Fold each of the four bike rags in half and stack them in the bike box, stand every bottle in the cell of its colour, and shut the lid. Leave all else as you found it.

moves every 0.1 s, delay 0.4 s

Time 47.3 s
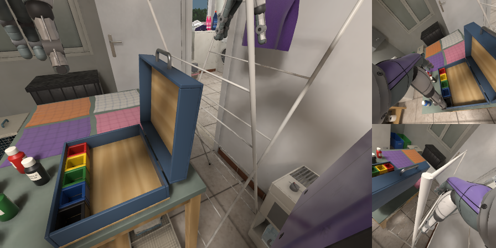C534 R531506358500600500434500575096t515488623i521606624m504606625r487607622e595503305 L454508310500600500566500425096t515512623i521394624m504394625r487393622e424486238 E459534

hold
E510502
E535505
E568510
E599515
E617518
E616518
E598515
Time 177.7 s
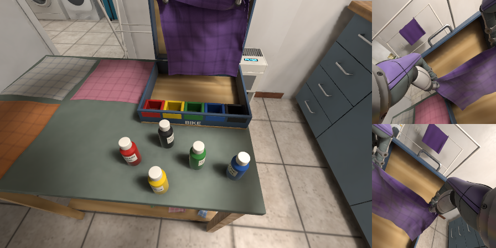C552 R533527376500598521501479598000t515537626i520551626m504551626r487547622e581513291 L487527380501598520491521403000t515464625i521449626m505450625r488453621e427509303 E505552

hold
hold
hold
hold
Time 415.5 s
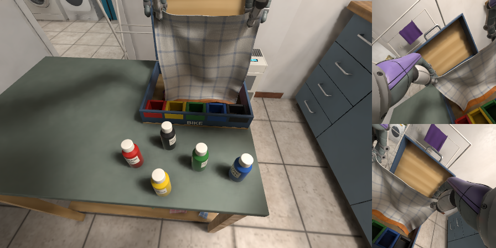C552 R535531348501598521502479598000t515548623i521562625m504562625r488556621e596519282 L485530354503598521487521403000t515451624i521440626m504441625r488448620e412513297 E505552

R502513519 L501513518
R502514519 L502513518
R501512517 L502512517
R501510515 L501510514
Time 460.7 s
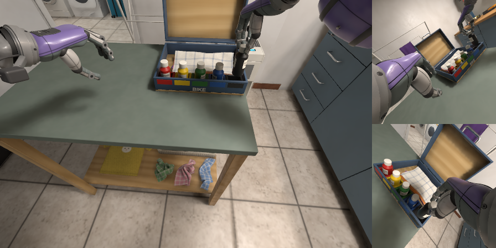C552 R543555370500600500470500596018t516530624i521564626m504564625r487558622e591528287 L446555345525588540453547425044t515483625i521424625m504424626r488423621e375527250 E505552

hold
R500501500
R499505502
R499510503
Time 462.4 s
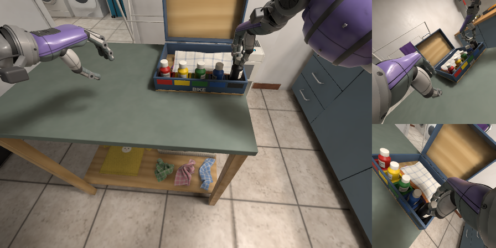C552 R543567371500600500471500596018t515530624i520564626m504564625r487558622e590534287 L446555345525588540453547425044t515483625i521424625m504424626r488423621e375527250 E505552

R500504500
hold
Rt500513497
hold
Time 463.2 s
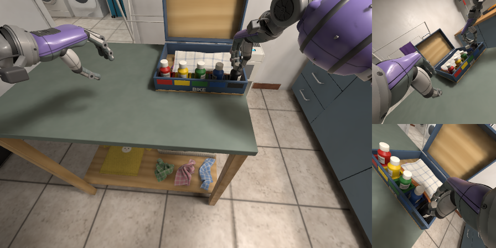C552 R543571372500600500471500596019t515530624i520564626m504564625r487558622e590536286 L446555345525588540453547425044t515483625i521424625m504424626r488423621e375527250 E505552

Rt501499500i500502500m500502500r500502500
Rt500499500i500503500m500503500r500503500
Rt500498500i500503500m500503500r500504500
Rt500492500i500508500m500508500r500509500
Ri500508500r500514500
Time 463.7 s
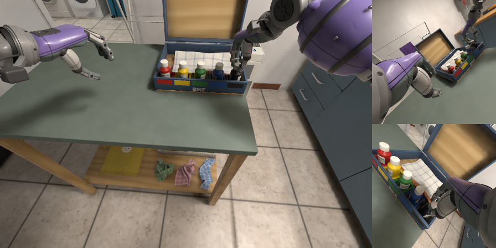C552 R543571372500600500471500596021t515528625i520565626m504564626r487558622e590536286 L446555345525588540453547425044t515483625i521424625m504424626r488423621e375527250 E505552

Ri500506500
hold
hold
R500492500
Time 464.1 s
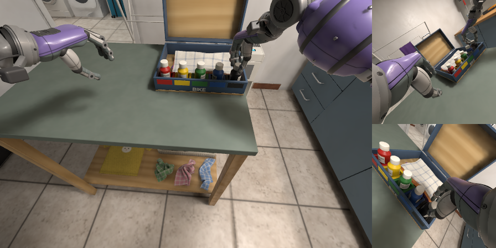C552 R543572372500600500471500596028t515525625i520569626m504569626r487563622e590537286 L446555345525588540453547425044t515483625i521424625m504424626r488423621e375527250 E505552

R500482500e500488502
R499473501501501500500
R499467503502501500500
R497463507506502501500i501499500
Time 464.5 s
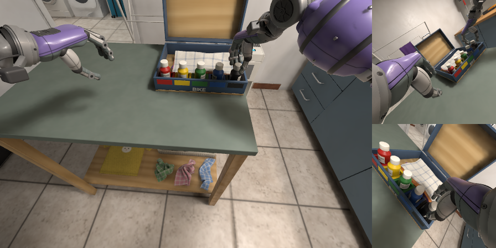C552 R543572372500600500471500596039t515520625i520575626m504574626r487575622e590537286 L446555345525588540453547425044t515483625i521424625m504424626r488423621e375527250 E505552

R496463510509503502500
R495462514512505503500
R494464516513505503500
R493465516513505503500e496490502
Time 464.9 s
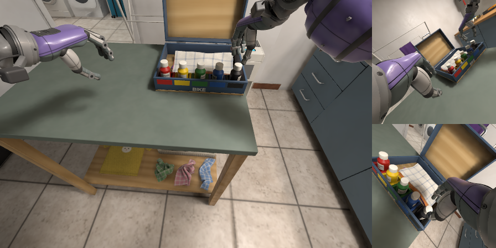C552 R543561372500600502471498596039t515520625i520575626m504574626r487575622e590531287 L446555345525588540453547425044t515483625i521424625m504424626r488423621e375527250 E505552

R493464517514505503500e496488502
R494465517514505503500
R494465517514506503500
R493465518514506502500
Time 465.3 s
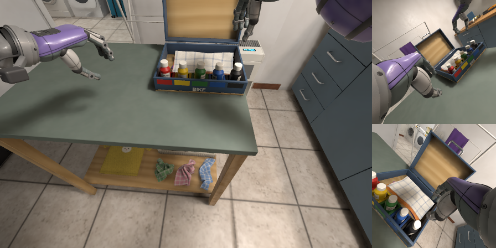C552 R541545378497598518478482596039t515520625i521574626m504574626r487575622e588527288 L446555345525588540453547425044t515483625i521424625m504424626r488423621e375527250 E505552

R493468519514506501500
R493469520514506501500
R494470521514506501500
R493470521515506501500
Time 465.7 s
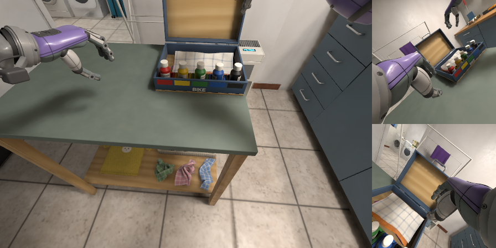C552 R538529387495592538487462591039t515520625i521574626m504574626r487575622e585522290 L446555345525588540453547425044t515483625i521424625m504424626r488423621e375527250 E505552

R493471521514506500500
R494473519513506500500
R495477516511505501500e483492505
R496482513509503501500e487493503
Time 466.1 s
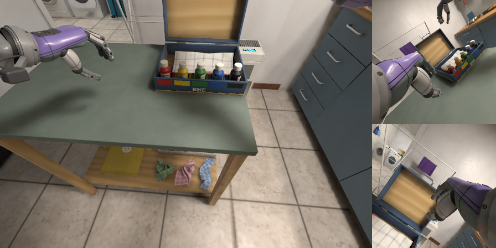C552 R535515396497583556495444583039t515520625i521574626m504574626r487575622e579520293 L446555345525588540453547425044t515483625i521424625m504424626r488423621e375527250 E505552

R497487509506502500500
R499495504
R500499501501501500500
hold
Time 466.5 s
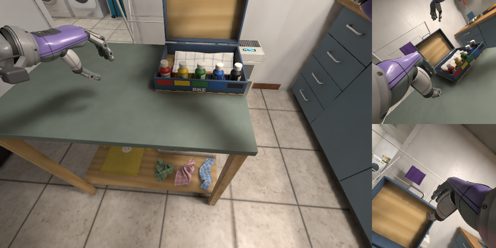C552 R533503405502571570502430571039t515520625i521574626m504574626r487575622e571516296 L446555345525588540453547425044t515483625i521424625m504424626r488423621e375527250 E505552

hold
hold
hold
R500500501
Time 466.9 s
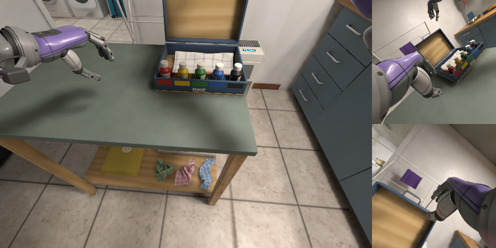C552 R532500407503567574504426567039t515520625i521574626m504574626r487575622e568515297 L446556345525588540453547425044t515483625i521424625m504424626r488423621e375527250 E505552

hold
R500500501
hold
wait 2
B504502500
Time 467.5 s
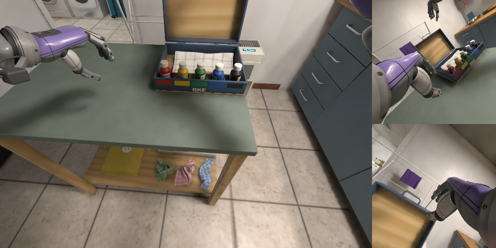C552 R532500407504567574504426567039t515520625i521574626m504574626r487575622e567515297 L446556345525588540453547425044t515483625i521424625m504424626r488423621e375527250 E505552

B513508500
B525517500
B536524500
B543528500
B545529500
B540526500
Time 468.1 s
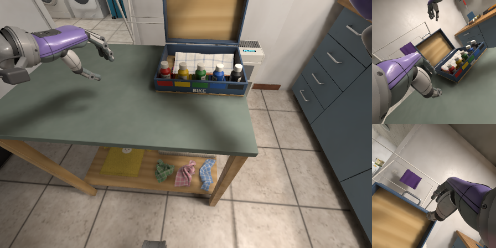C552 R532500407503567574504426567039t515520625i521574626m504574626r487575622e567516298 L446555345525588540453547425044t515483625i521424625m504424626r488423621e375527251 E505552

B530520500
B517512500
hold
hold
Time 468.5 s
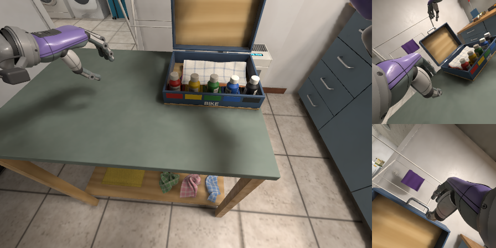C552 R532500407504567574504426567039t515520625i521574626m504574626r487575622e567515297 L446556345525588540453547425044t515483625i521424625m504424626r488423621e375527250 E505552

hold
hold
hold
hold
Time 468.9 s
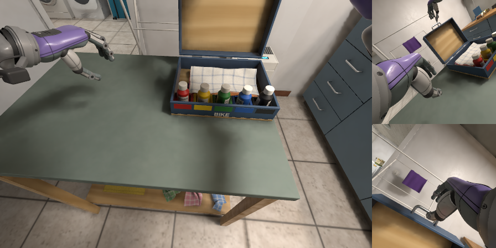C552 R532501408504567574504426567039t515520625i521574626m504574626r487575622e568515296 L446556345525588539453547425044t515483625i521424625m504424626r488423621e376527249 E505552

hold
R500501502t500503500i500496500m500497500r500497500
R500504504t500504499i499497499m500498499r500495500
R500506506t500509498i499494499m500497499
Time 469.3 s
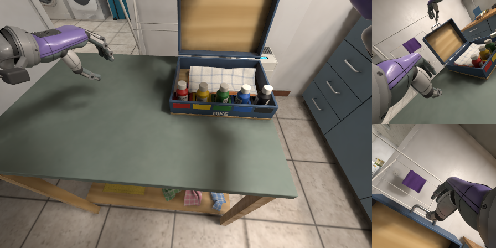C552 R532500407504567574504426567039t515520625i521574626m504574626r487575622e567515297 L446556345525588540453547425044t515483625i521424625m504424626r488423621e376527250 E505552

R501507508t500501500i500498500
R501508509t500505500i500496500m500498500
R501509509500501500500t500499500i500501500
R500509509t500503499i500498499
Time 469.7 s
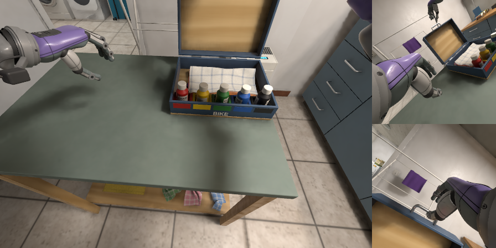C552 R532501409503567574504426567033t515523624i521571625m504572625r487571622e567516297 L446556345525588540453547425044t515483625i521424625m504424626r488423621e375527250 E505552

R500508510t500498500i500501500
R501508510
R501508510
R501508509500501500500
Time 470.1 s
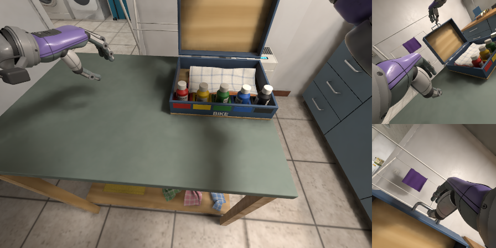C552 R532505412504567574504426567027t515526624i521568625m504570625r487570622e564516298 L446556345525588540453547425044t515483625i521424625m504424626r488423621e375527250 E505552

R500506507
R500505505
R500503504
hold
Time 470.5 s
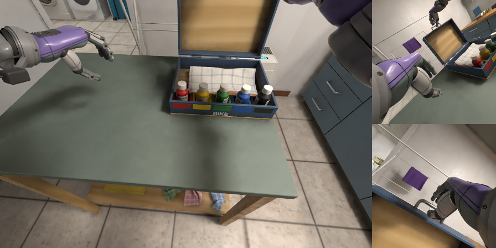C552 R533508417504567574504426567029t515525624i521568625m504569625r487570622e559517299 L446555345525588540453547425044t515483625i521424625m504424626r488423621e375527250 E505552

hold
Rt499498501
hold
Rt499500501i500498500m500498500r500497500
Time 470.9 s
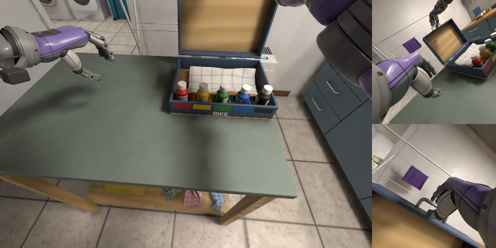C552 R533510419505567574505426567028t515526624i521568625m504569625r487570622e555517299 L446555345525588540453547425044t515483625i521424625m504424626r488423621e375527250 E505552

Rt500504500i500496500m500496500r500495500
Rt500505500i500496500m500495500r500495500
Rt500505500i500496500m500495500r500495500
Rt500504500i500496500m500495500r500495500
Rt500504500i500495500m500495500r500495500
Rt500504500i500495500m500495500r500494500
Rt500504500i500495500m500495500r500494500
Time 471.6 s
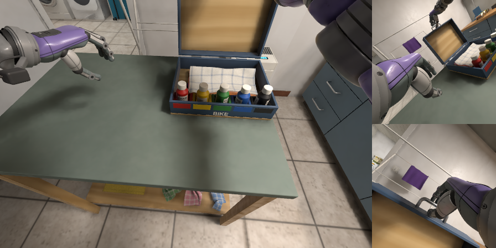C552 R533510419505567574505426567021t515529624i521565625m504566625r487565622e555517299 L446556345525588540453547425044t515483625i521424625m504424626r488423621e375527250 E505552

R500500500t500505500i500495500m500495500r500494500
Rt500505500i500495500m500495500r500494500
Rt500505500i500495500m500495500r500499499
Rt499500500i500495500m500495500
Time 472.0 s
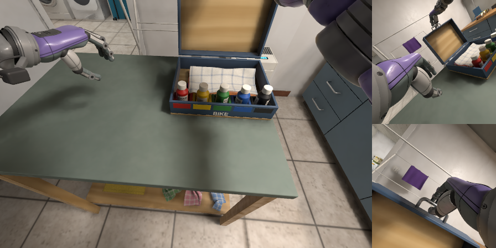C552 R533510419505567574505426567011t515534624i521560625m504560625r487559622e555517299 L446555345525588540453547425044t515483625i521424625m504424626r488423621e375527250 E505552

Rt500506497i500497498m500500499r501497499
Rt501513495i499494497m500499498r501498499
Rt502518493i499492496m501498498r500498499
Rt502516494r500498499
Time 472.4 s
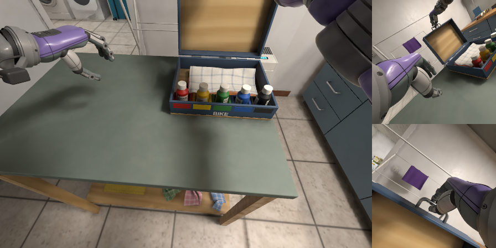C552 R533510419505567574505426567001t515538625i521555626m504554625r487555623e555517299 L446556345525588540453547425044t515483625i521424625m504424626r488423621e375527250 E505552

hold
Ri500492497
hold
hold
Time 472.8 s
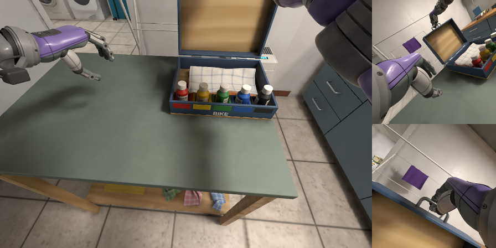C552 R533511419505567574505426567000t515541624i520553625m504552624r488554621e555517299 L446556345525588540453547425044t515483625i521424625m504424626r488423621e375527250 E505552

hold
R499497499
R499496498
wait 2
R499496496501500499500
R499496494
R499496491501500500500
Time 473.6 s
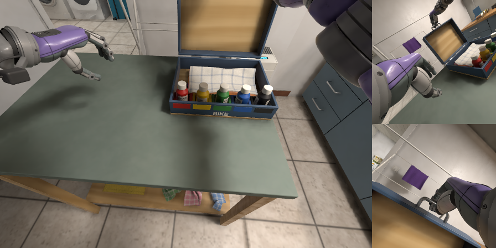C552 R533511419505567574505426567000t515541624i521552625m505551624r488553621e555517299 L446556345525588540453547425044t515483625i521424625m504424626r488423621e375527250 E505552

R499496488
R498495485501500500500
R498495482501500500500
R498495479502500500500i499494497r500498499e522506495
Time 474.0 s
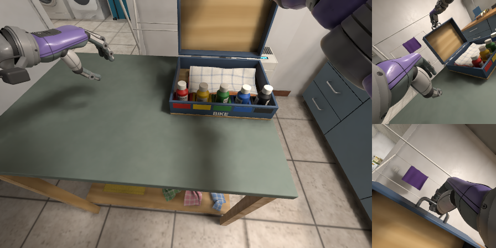C552 R532510417505567574504425566000t515541624i521551625m505551624r488553621e557518299 L446556345525588540453547425044t515483625i521424625m504424626r488423621e375527250 E505552

R497496476502500500500e523505494
R497495474502500500500t503515494
R497495474
R497497474502500500500i500495498
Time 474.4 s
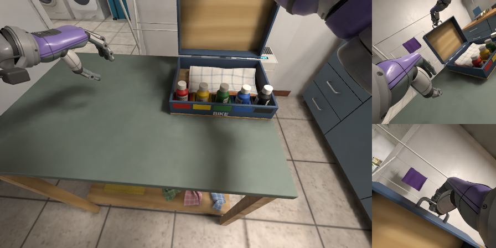C552 R532509411505565576505424565000t515541624i521551625m505551624r488553621e565521298 L446556345525588540453547425044t515483625i521424625m504424626r488423621e375527250 E505552

R497499475502500499500m500499499
R497500475502500499500
R497500474e515505493
R497501475501500500500e514504493
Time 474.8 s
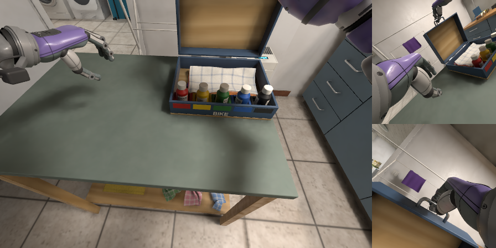C552 R531508401505563578505422562000t515540624i520551624m505550624r487553621e574524295 L446555345525588540453547425044t515483625i521424625m504424626r488423621e375527250 E505552

R497502475502500500500e513505493
R497504475502500500500t503516494e512507493
R497504475502500500500e512507493
R497505476e510507494
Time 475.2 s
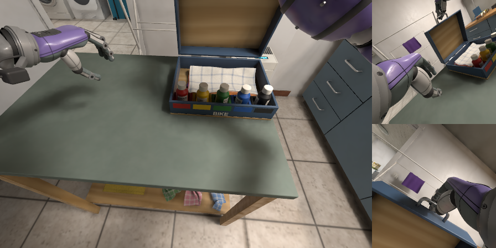C552 R530509391506560580504420560000t515540624i521551624m505550623r487553621e580527292 L446555345525588540453547425044t515483625i521424625m504424626r488423621e375527250 E505552

R497505476501500500500e509507494
R497506476502500500500i499494497m500499499e509506494
R497507476502500500500
R497508476502500500500
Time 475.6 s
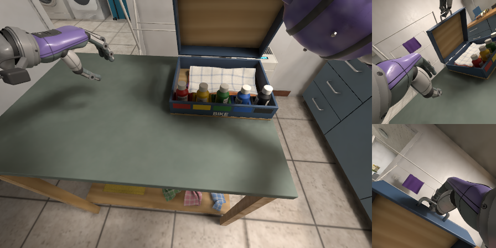C552 R529512381505557582504418557000t515541624i521551624m505550623r487552621e586531289 L446556345525588539453547425044t515483625i521424625m504424626r488423621e375527250 E505552

R498508477i500494498
R498509477502501499500
R497510478
R498510480501500500500
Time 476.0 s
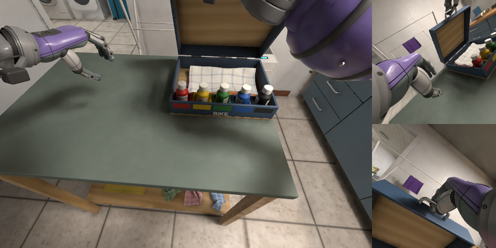C552 R528515371505555584504416555000t515541624i520551624m505550623r487552621e590534286 L446555345525588540453547425044t515483625i521424625m504424626r488423621e375527250 E505552

R498508483501500500500e505505495
R498504489e502501498
Re501500500
R499499497500500500500
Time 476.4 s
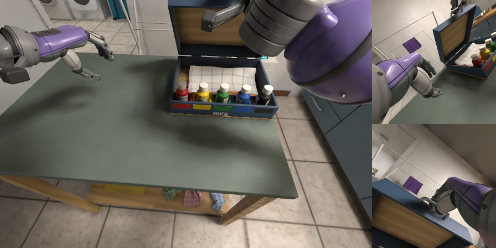C552 R528520363506552585503415552000t515541624i521551624m505550623r487552621e592539284 L446555345525588540453547425044t515483625i521424625m504424626r488423621e375527250 E505552

hold
hold
R499500494i499493497
R498503489m500499500
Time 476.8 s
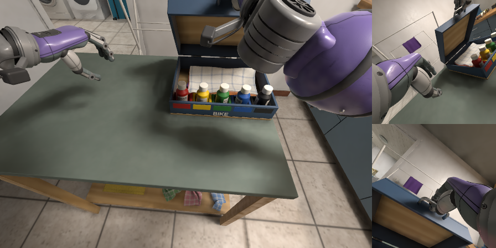C552 R528523360506552586503414551000t516541624i521551624m505550623r487552621e593540283 L446556345525588539453547425044t515483625i521424625m504424626r488423621e375527250 E505552

R498507486501500500500
R498509484
R498512483
R498513481501500500500t503515494e503507495
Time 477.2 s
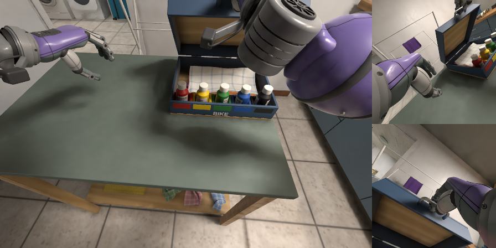C552 R528523358506551586503414551000t515541624i521551624m505550623r487552621e594541282 L446555345525588540453547425044t515483625i521424625m504424626r488423621e375527250 E505552

R498515481e504508494
R498516481501501500500e502510495
R498517481501501500500e502513494
R498517481501500499500e501512494
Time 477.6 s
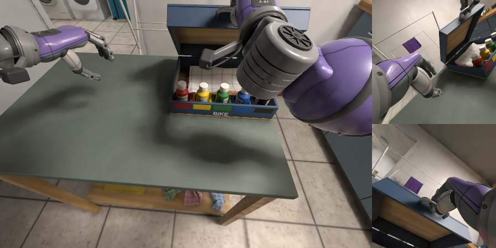C552 R527528353505550586503413550000t515541624i521551624m505550623r487553621e595544280 L446556345525588540453547425044t515483625i521424625m504424626r488423621e375527250 E505552

R498517483501500499500e501511494
R498519483e501512493
R498519484e500512493
R498520484e500513493
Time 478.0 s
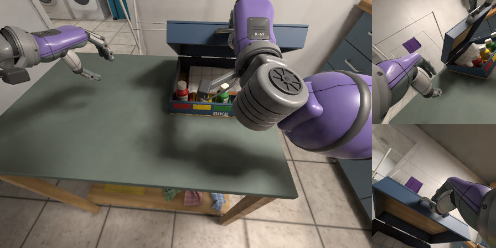C552 R526536346506548587504412548000t516540624i521551624m505551623r487553621e596549278 L446556345525588540453547425044t515483625i521424625m504424626r488423621e375527250 E505552

R498520485e501513493
R498521486e500512493
R498522486499500500500e500511493
R498522487498500500500e500511493
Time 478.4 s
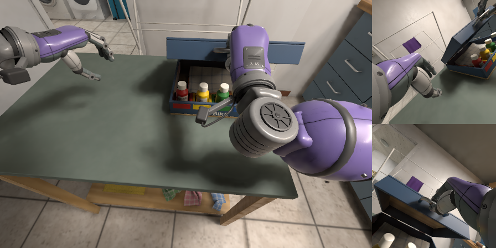C552 R526544340506547588503412547000t516541624i521551624m505551623r487553621e597554275 L446556345525588540453547425044t515483625i521424625m504424626r488423621e375527250 E505552

R499521489e499511493
R499520490498500500500e499510493
R499520491t502514495i500492497r501497499e499509494
R499519492e498508495
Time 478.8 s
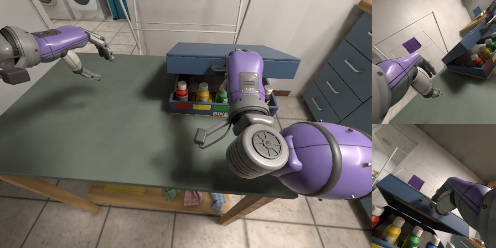C552 R526553336506548588503412548000t516541624i521552624m505551624r487553621e597559271 L446556345525588540453547425044t515483625i521424625m504424626r488423621e375527250 E505552

R499517492e498508495
R499516493498500500500e498507495
R499515494i499490496m500497499e498506495
R499514495e498506496
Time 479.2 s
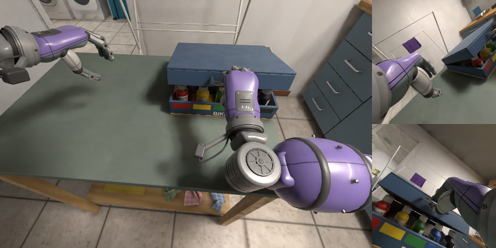C552 R525561333505549587503413549000t516542624i521552625m505551624r487554621e597562269 L446555345525588540453547425044t515483625i521424625m504424626r488423621e375527250 E505552

R499513495e497506496
R499512495e498505497
R499511496498500499500
R499511496
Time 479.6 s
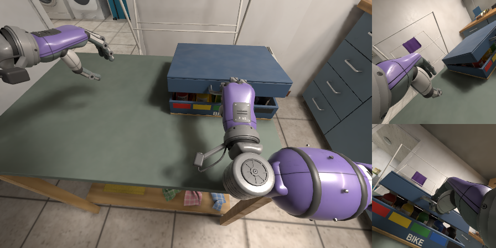C552 R525567331505550587504413550000t516542624i522552625m505551624r488554622e597565267 L446555345525588540453547425044t515483625i521424625m504424626r488423621e375527250 E505552

R499510496
R499509496
R499508497t501512496i498490496r500496498
R499508497
